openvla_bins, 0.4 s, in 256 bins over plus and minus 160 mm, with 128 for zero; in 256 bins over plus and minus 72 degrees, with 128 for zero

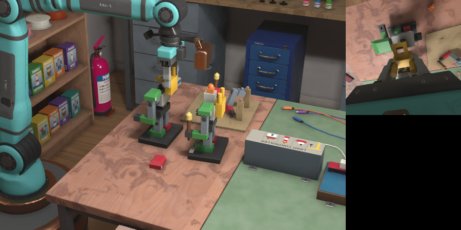R -6 -109 1718, 0 88 47, 37 -44 82, 51. Camera 937, 0 -88 -48

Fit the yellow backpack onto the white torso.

126 134 136 128 128 128 96
